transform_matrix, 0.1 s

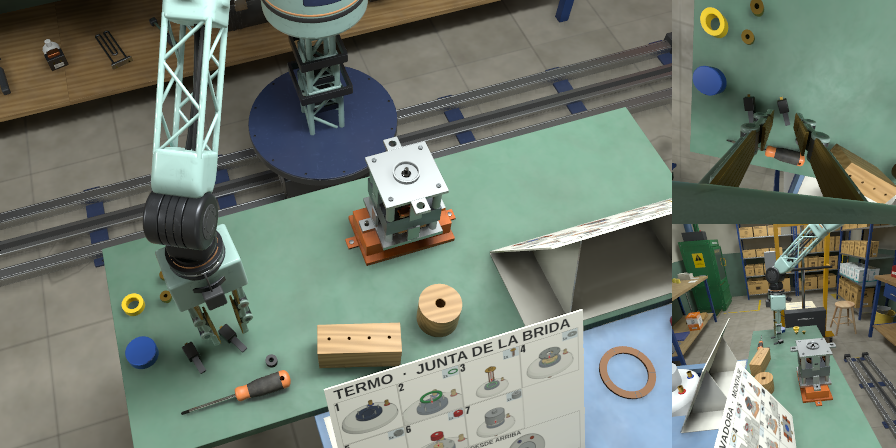R 938 -436 72, 6 3 -100, -13 99 2, 41. Base. Camera 1534 -377 1286, -52 14 -85, 30 95 -3
matrix: -0.990 -0.130 0.058 0.938 -0.128 0.991 0.026 -0.436 -0.061 0.018 -0.998 0.072; gripper: 0.041
base: 0.000 0.000 0.000

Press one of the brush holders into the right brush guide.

matrix: -0.959 -0.283 0.028 0.929 -0.283 0.959 0.016 -0.441 -0.031 0.007 -0.999 0.071
